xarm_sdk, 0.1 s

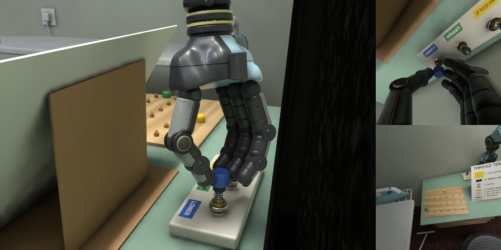R 786 -120 856, 14 -15 -98, 74 67 0, 23, tips 0 -23 176, 30 20 177, 0 23 179, -30 19 177. Camera 843 -566 1077, -21 92 -34, 97 23 2
arm.set_servo_cartesian([785.6, -119.7, 855.6, 179.8, 11.5, 132.1])
arm.set_gripper_position(126)
arm.move_thumb(0.0, -23.2, 175.7)
arm.move_index(30.3, 19.9, 177.1)
arm.move_middle(0.0, 22.6, 178.8)
arm.move_ring(-30.3, 19.5, 177.0)

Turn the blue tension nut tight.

arm.set_servo_cartesian([786.2, -119.4, 856.5, 180.3, 12.0, 122.7])
arm.set_gripper_position(45)
arm.move_thumb(0.0, -18.1, 174.0)
arm.move_index(30.3, 19.8, 177.2)
arm.move_middle(0.0, 17.6, 177.4)
arm.move_ring(-30.3, 19.2, 176.9)
